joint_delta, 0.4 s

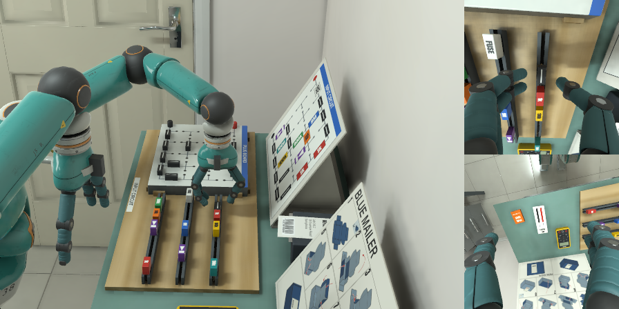R joints 148 71 -74 107 131 -107 -14, 372 -146 305, 0 0 -100, 0 100 0, 126, tips 0 -75 146, 12 74 147, -12 74 147. L joints 110 83 -77 103 -79 88 53, 512 297 70, 1 0 -100, 99 15 1, 42, tips 0 30 145, 12 -29 146, -12 -30 146. Torso joints 390. Base. Camera 730 -906 931, -13 84 -52, 99 16 2

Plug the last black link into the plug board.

L481497495505487480502468t500483500i500515500m500516500 B500500500
